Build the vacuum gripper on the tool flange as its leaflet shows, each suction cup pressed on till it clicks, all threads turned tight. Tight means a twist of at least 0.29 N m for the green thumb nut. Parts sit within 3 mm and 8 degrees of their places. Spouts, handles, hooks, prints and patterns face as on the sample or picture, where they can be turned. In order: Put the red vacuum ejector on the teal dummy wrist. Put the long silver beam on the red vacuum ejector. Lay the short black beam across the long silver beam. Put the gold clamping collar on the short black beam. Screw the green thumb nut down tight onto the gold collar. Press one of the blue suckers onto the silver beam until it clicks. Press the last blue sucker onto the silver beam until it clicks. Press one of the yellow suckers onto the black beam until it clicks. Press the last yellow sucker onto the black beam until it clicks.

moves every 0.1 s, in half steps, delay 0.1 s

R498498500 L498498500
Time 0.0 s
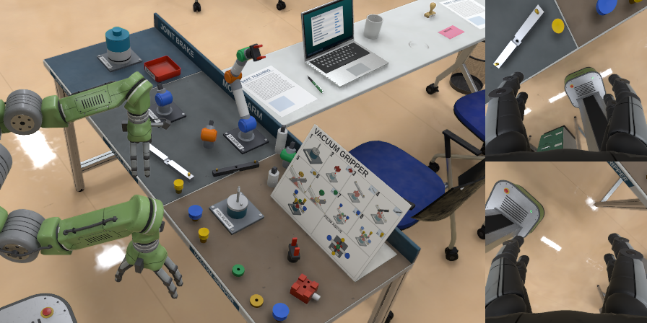C544 R468803456501600501596500472126t518426647i518574647m482574647r482426647e396769459 L450803567502600499508499400126t518574647i518426647m482426647r482574647e374755553

B503500500
B510500500
B520500500
B531500500
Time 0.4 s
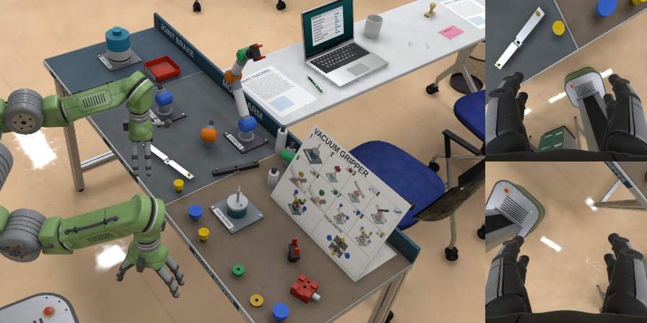C544 R470803457501600501596500472126t518426647i518574647m482574647r482426647e398769460 L452803568503600499508499400126t518574647i518426647m482426647r482574647e376755554

B539500500
B546500500
R503502505 L503504505 B550500500
B553500500
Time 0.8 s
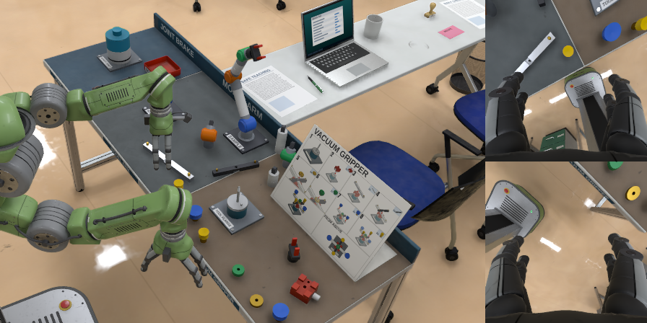C544 R489803468500600501596500472126t518426647i518574647m482574647r482426647e416769471 L471803578502600499508499400126t518574647i518426647m482426647r482574647e394755565

B553500500
B551500499
B546500499
B540500500
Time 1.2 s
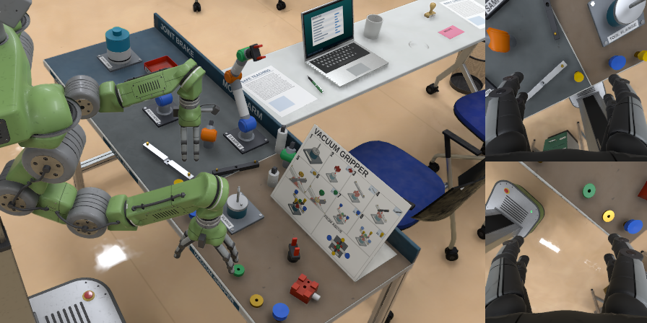C544 R506803477500600501596500472126t518426647i518574647m482574647r482426647e431769479 L488804588502600499507499400126t518574647i518426647m482426647r482574647e409755573

B533500500
B524500500
B514500500
hold
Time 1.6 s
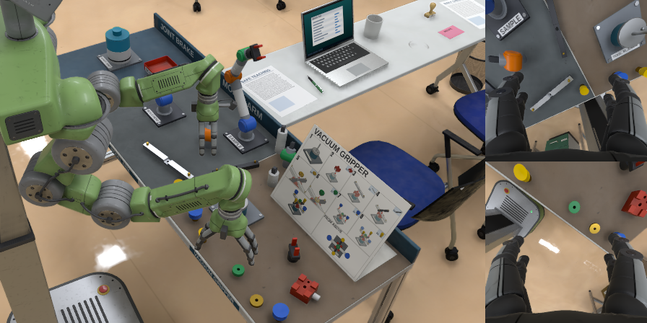C544 R517804484500600501596500472126t518426647i518574647m482574647r482426647e443769486 L499804594502600499507499400126t518574647i518426647m482426647r482574647e422755580

hold
hold
hold
hold
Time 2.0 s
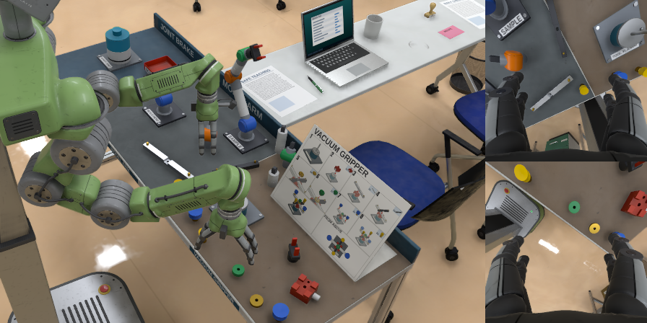C544 R516803483501600501596500472126t518426647i518574647m482574647r482426647e444769487 L498803594502600499507499400126t518574647i518426647m482426647r482574647e423755581

hold
hold
hold
hold
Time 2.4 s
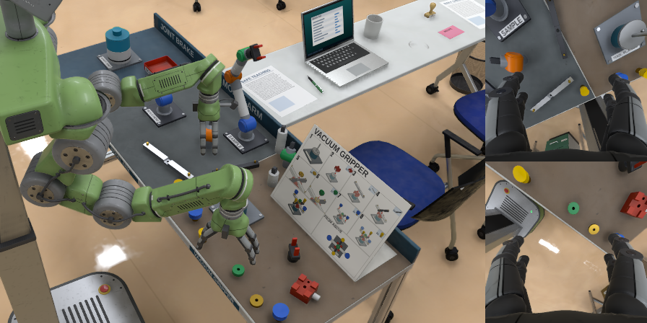C544 R517803484500600501596500472126t518426647i518574647m482574647r482426647e445769487 L499804595502600499507499400126t518574647i518426647m482426647r482574647e423755581

hold
R517498506t500504500i500496500m500496500r500504500 L484498515500494500500
R542498515500496500500t500510500i500490500m500490500r500510500 L471500534500488500500
R557498520502474499500t500512500i500489500m500489500r500512500e532496502 L455500557500482500500e469522515
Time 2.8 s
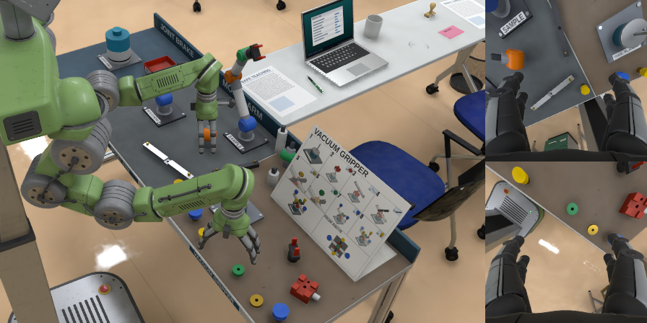C544 R520803485500600501596500473126t518428647i518571647m482571647r482429647e446769487 L497803596502600499510499401126t518574647i518426647m482426647r482574647e422755581

R558498523507452498500t500510500i500489500m500489500r500511500e522490501 L441500570500478500500e465532518
R546496522508436500500t500507500i500489500m500489500r500511500 L431500578500474500500e460526519
R529494517508426500500t500505500i500489500m500489500r500511500 L427498579500472500500e463520517
R519496515510422500500t500505500i500489500m500489500r500511500e533490498 L427498579500472502500e465512518
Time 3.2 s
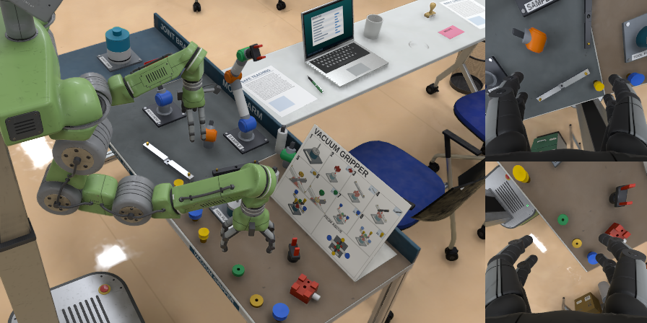C544 R531803490498600506599501517097t518442647i518555647m482555647r482445647e458763487 L483803613503600500530499404126t518574647i518426647m482426647r482574647e412761585

R517498515510422502500t500506500i500490500m500490500r500510500 L429500579500474502500e471510517
R521496516510422502500t500507500i500496500m500496500r500504500 L430500581501474502500e473510518
R520498517509422504500t500508500i500496500m500496500r500503500e518482500 L430502581501472502500e477510519
R518500517507424506500t500501500i500495500m500495500r500505500 L431502579500472502500
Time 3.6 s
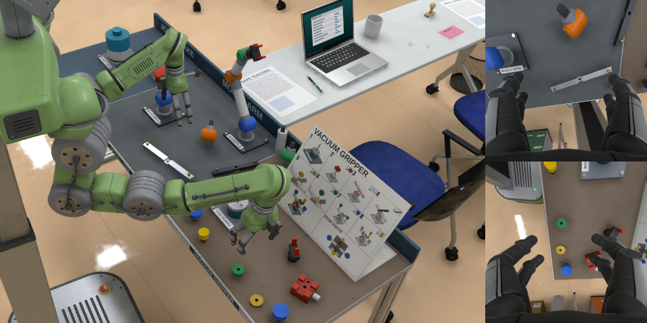C544 R535803493492599510578500563083t518449647i518547647m482547647r482453647e464760487 L470803628503600500546498411126t518574647i518426647m482426647r482574647e407763588

R520498517506424508500t500511500i500476497m500476497r500524497 L429500579500474500500
R521496516504422507500t500501500i500500499m500500499r500501500 L429498579502474500500
R518496517504422507500t500507499i500495499m500495499r500505499 L431498579501472502500
R518496517502422509500t500499500i500512501m500512501r500488501e545472519 L431498579501472502500
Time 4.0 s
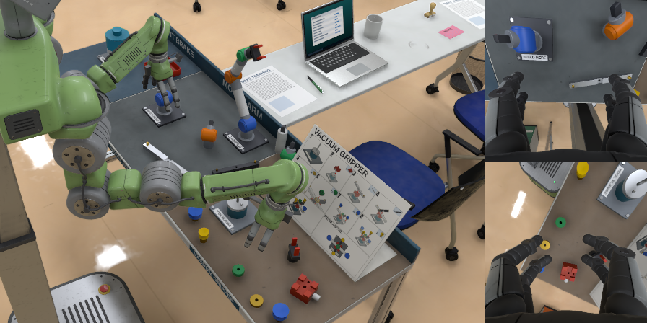C544 R539803496481598506531500595065t518455647i518536646m482536646r482464646e473752489 L455804645503600500563498422126t518574647i518426647m482426647r482574647e402764592

R518498517500424508500e544482523 L431500579502474500500
R518498517500424508500t500498500r500493500e539488526 L431500579502474500500
R518496519498422508500e534490529 L431498579500472500500
R518496519496422507500e527496532 L431498578500474500500e496496526
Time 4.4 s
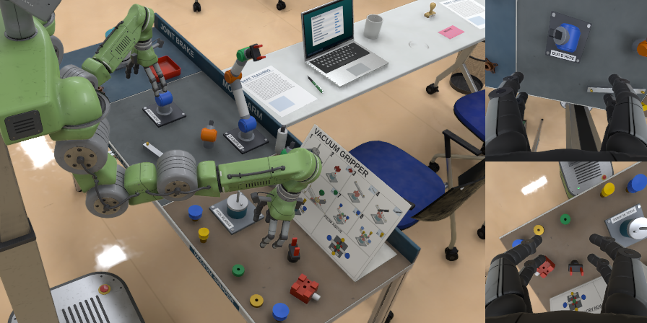C544 R544803500474596493474500597074t518455647i518545647m482545647r482456647e482747493 L440804663503600500577498436126t518574647i518426647m482426647r482574647e399764599

R516496518496424507500e521498532 L434500572502476500500e490486539
R516498518494424507500e515506533 L447498557501480502500
R516498518492422506500e506510533 L461498540502486500500e496486526
R516498517492422506500e497518530 L479500519502492500500e498490510
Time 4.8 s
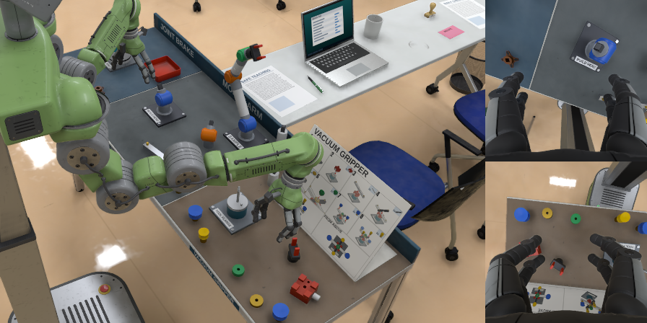C544 R548803504477594475426500567074t518455647i518545647m482545647r482455647e487747500 L428804677502600501587498450126t518574647i518426647m482426647r482574647e397761607

R517498515491422504500e498510516 Le501496504
R515500514491424502500
R515498516492424500500
R513500516490424500500
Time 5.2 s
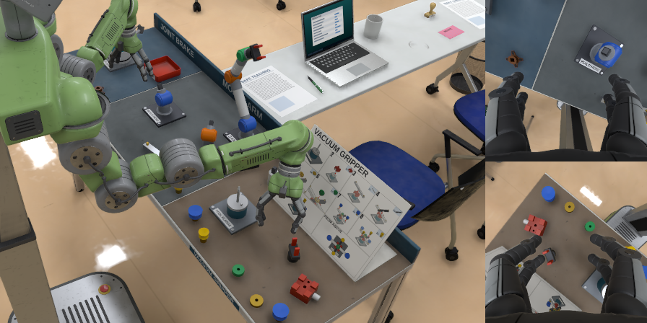C544 R552802507494591460401500516074t518455647i518545647m482545647r482455647e484749506 L426804678502600501588499452126t518574647i518426647m482426647r482574647e396760608

R513498516490426500500
R512498511492442498500
R506498508497460497500
R503500503499478498500
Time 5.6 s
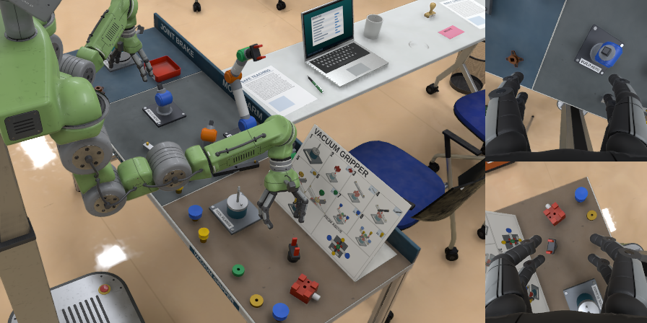C544 R556802510515589456405500468075t518455647i518545647m482545647r482455647e476754507 L426804678502600501588499452126t518574647i518426647m482426647r482574647e396760608

hold
hold
hold
hold
R497498497
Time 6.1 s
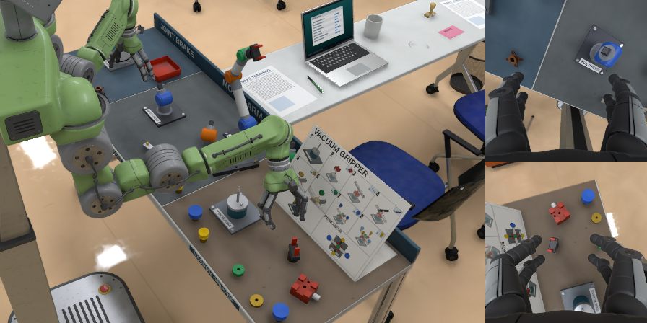C544 R556802511518588457408501462075t518455647i518545647m482545647r482455647e474755506 L427804678502600501588499452126t518574647i518426647m482426647r482574647e397760608

R495498495 L497496497
hold
hold
hold
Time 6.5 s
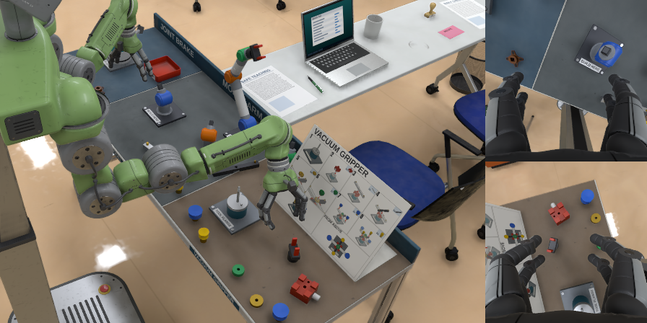C544 R556802510518588457407501462075t518455647i518545647m482545647r482455647e474755506 L426804678502600501588499452126t518574647i518426647m482426647r482574647e396760608

hold
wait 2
R503506488503496503500
R510518478509490504500
R519530466515482508500
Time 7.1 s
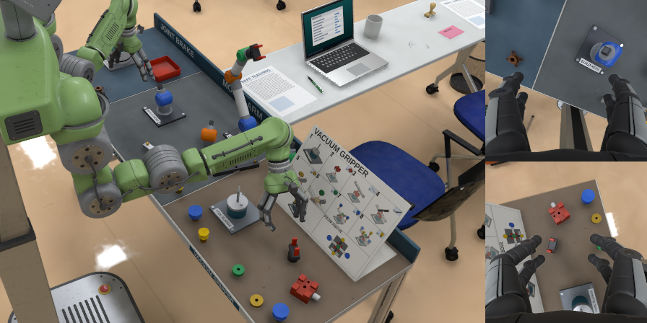C544 R556803509518589459408500460075t518455647i518545647m482545647r482455647e474755506 L426804678502600501588499452126t518574647i518426647m482426647r482574647e396760608

R525540457518476509500
R529544452520474509500
R530546448520474511500
R529544450519474513500
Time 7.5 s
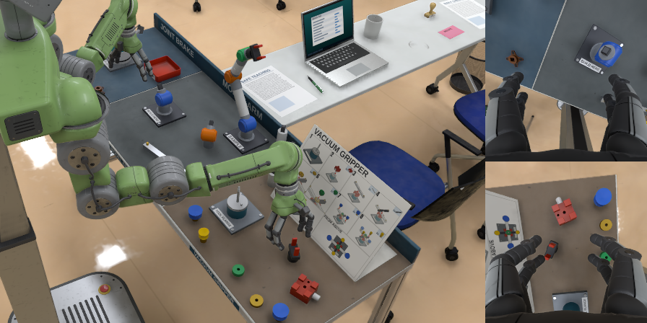C544 R562812501517595474416500445075t518455647i518545647m482545647r482455647e476759499 L426803678502600501588499452126t518574647i518426647m482426647r482574647e396760608

R529546450519474513500
R529546450517474515500
R529546452517474515500
R530544454517474515500
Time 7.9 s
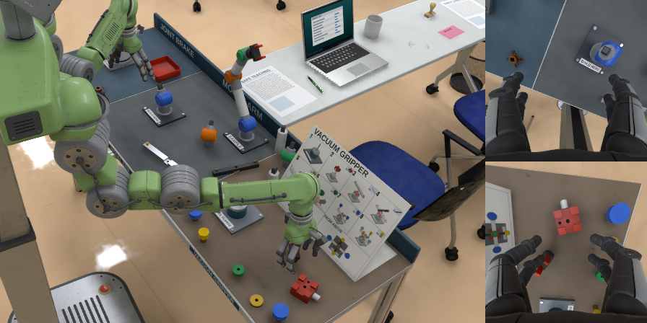C544 R569823491509599489429499430075t518455647i518545647m482545647r482455647e484759492 L426803678502600501588499452126t518574647i518426647m482426647r482574647e396760608

R528544455515476514500
R519538466510482511500
R509532480505490505500
R502518492501496502500
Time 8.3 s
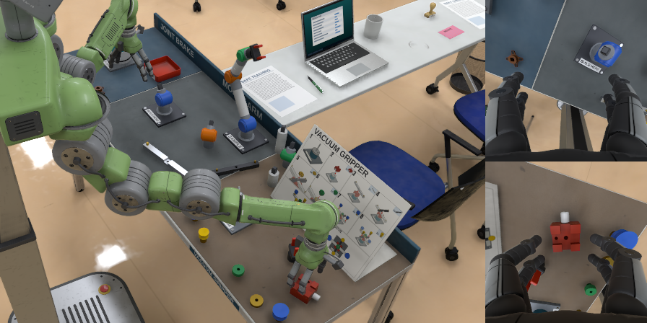C544 R574833483500600499441499419075t518455647i518545647m482545647r482455647e498754485 L427803678502600502588499452126t518574647i518426647m482426647r482574647e396760608

hold
R496498501500500498500
hold
R498498500
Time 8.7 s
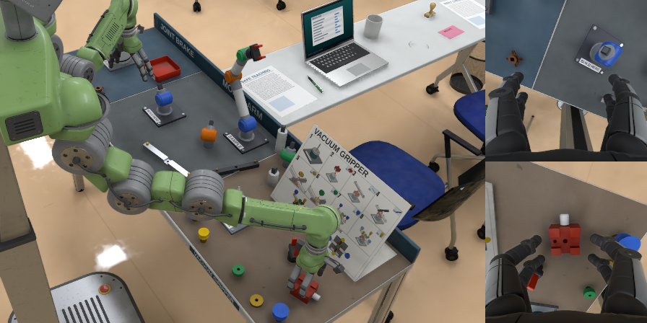C544 R574834482500600500441500419075t518455647i518545647m482545647r482455647e499755485 L426803678502600501588499452126t518574647i518426647m482426647r482574647e396760608

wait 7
R498498501
hold
hold
hold
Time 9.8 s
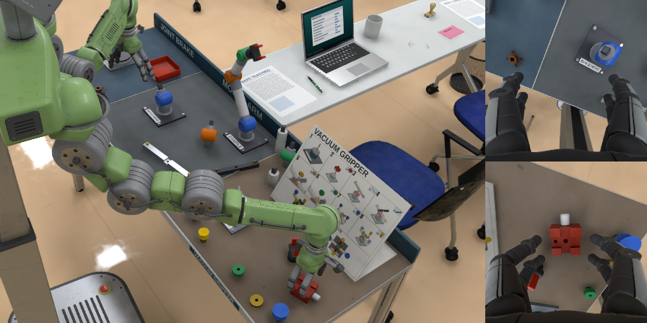C544 R574834483500600500441500419075t518455647i518545647m482545647r482455647e499754485 L426803678502600501588499452126t518574647i518426647m482426647r482574647e396760608

R498514500500498500500e504512501 Le501498502
R498530501
R498540501
R500538500
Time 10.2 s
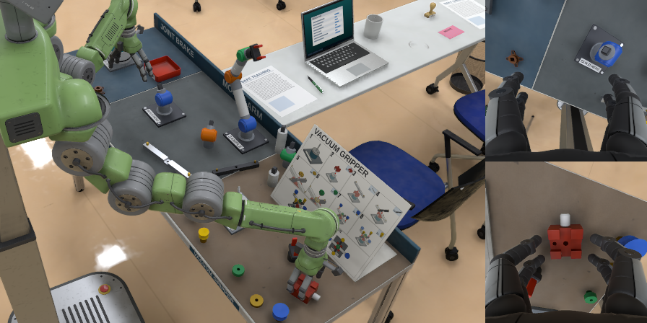C544 R574839483499600500442499419075t518455647i518545647m482545647r482455647e500757485 L426803678502600501588499452126t518574647i518426647m482426647r482574647e396760608

R496532499
R496516499
R496506499
hold
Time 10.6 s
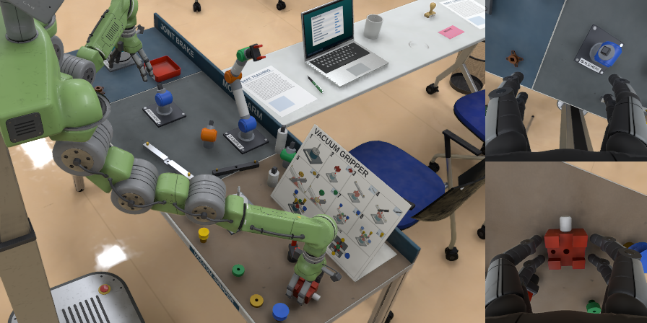C544 R574844483499600500442499419075t518455647i518545647m482545647r482455647e500759485 L426803678502600501588499452126t518574647i518426647m482426647r482574647e396760608

hold
Rt500503500i500498500m500498500r500503500
Rt500508500i500492500m500492500r500509500
Rt500512500i500488500m500488500r500512500
Rt500501500i500499500m500499500r500502500
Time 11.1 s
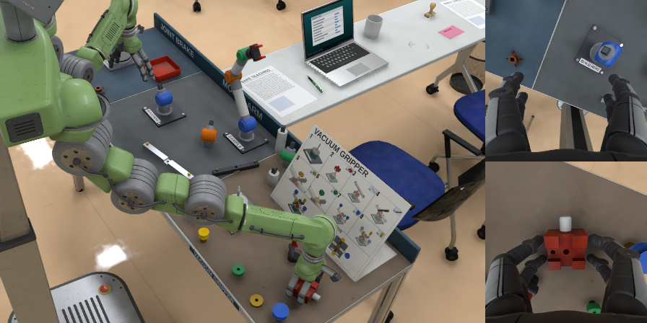C544 R574844483500600500442499419066t518460647i518541647m482541647r482460647e500759485 L426803678502600501588499452126t518574647i518426647m482426647r482574647e396760608

Rt500507499i500490499m500490499r500511499
Rt500516497i500478495m500478495r500522495
Rt500526493i500465489m500465489r500535489
Ri500466489m500466489r500534489
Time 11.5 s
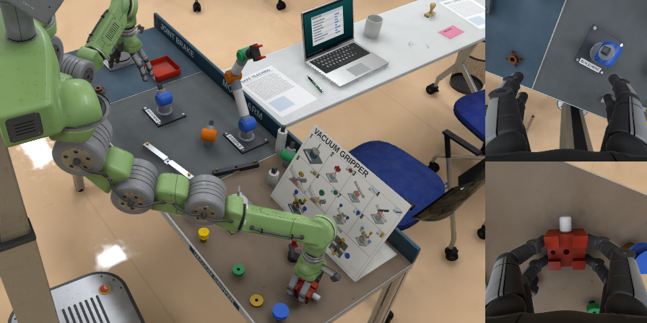C544 R574844483500600500442499419053t518466646i518535646m482535646r482466646e500759485 L426803678502600501588499452126t518574647i518426647m482426647r482574647e396760608

R498496500i500468490m500467490r500532490
R498486500t500521494i500470491m500469491r500530491
R496470499t500519495i500471492m500471492r500529492
R496444499i500472492m500472492r500528492
R496422501t500518495r500527492
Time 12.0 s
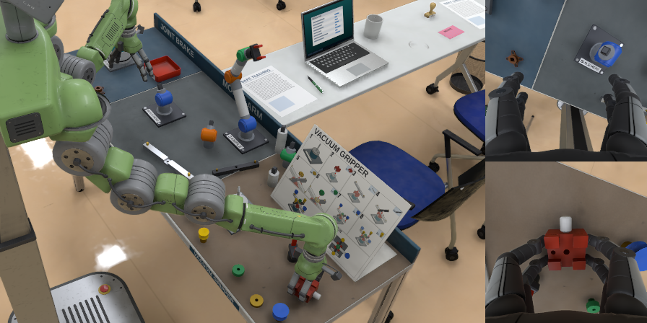C544 R574842483500600500442500419052t518467646i518535646m482535646r482467646e500758485 L426803678502600501588499452126t518574647i518426647m482426647r482574647e396760608

R491406510500508500500
R482406524500518500500
R468420546500534500500i500473493m500473493
R453440564501548502500
